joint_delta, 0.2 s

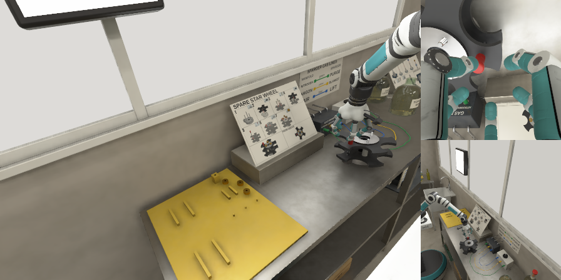R joints 45 33 92 1 42 -67, 510 -442 993, 16 -14 -98, 92 37 10, 64, tips 0 -39 146, 39 -13 147, 24 33 147, -24 33 146, -39 -12 146. Torso joints 701. Base. Camera 105 424 1489, 78 -39 -48, -52 -84 -16

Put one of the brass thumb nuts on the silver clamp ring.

R457452590507423425483t500506501i494503500m496495500r504494500l506501500 B500500500
